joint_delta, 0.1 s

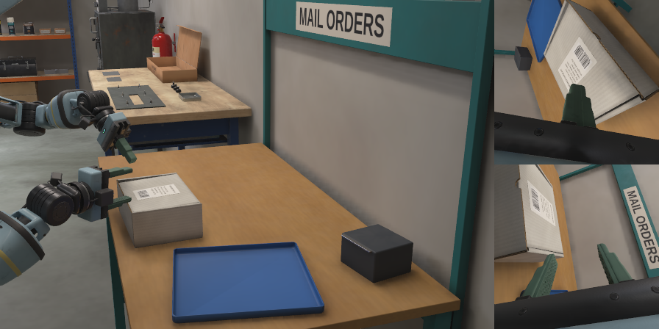R joints 26 31 -10 129 -131 35 -98, 512 -168 979, 79 60 -9, 11 1 99, 60. L joints 80 41 -54 109 -108 58 -94, 556 85 969, 39 -66 -64, -32 56 -76, 0. Torso joints 425. Base. Camera 394 -1445 1421, 30 91 -30, 95 -31 -1

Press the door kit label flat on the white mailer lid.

R500499500500499501500500 L487579537532575503454501 B500500500
